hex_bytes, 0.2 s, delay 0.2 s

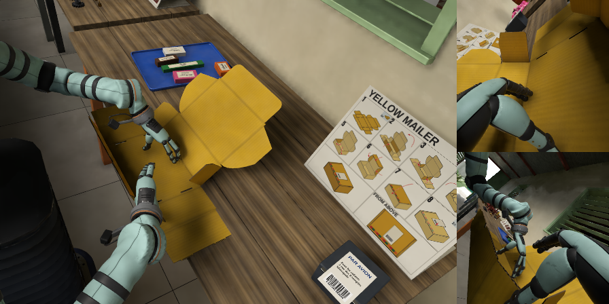R -114 677 534, -4 75 67, -3 -67 74, 81, tips 13 -12 103, 18 88 104, 4 90 106. L -112 764 733, 5 100 -2, -91 6 40, 81, tips 13 14 100, 18 -89 104, 3 -90 105. Base. Camera 776, 8 70 71, 99 -12 0

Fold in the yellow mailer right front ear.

8358F192095785876500680C802802800800800800800800800800800800800800001800800800800800800800800800800800800
